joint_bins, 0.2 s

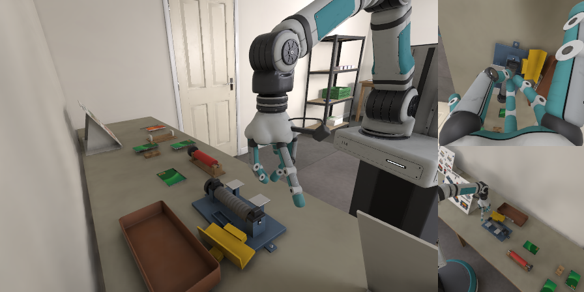R joints -16 23 94 0 63 37, 591 156 186, 0 0 -100, 94 -35 0, 6, tips 0 -11 147, 112 -36 130, 7 9 147, -7 9 147, -112 -36 130. Torso joints 606. Base. Camera 794 523 421, -23 -90 -36, -96 26 -6

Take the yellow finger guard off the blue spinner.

121 125 139 129 120 154 0 128 131 128 128 128 128 127 126 129 130 126 128 128 128 128 128 128 128 128
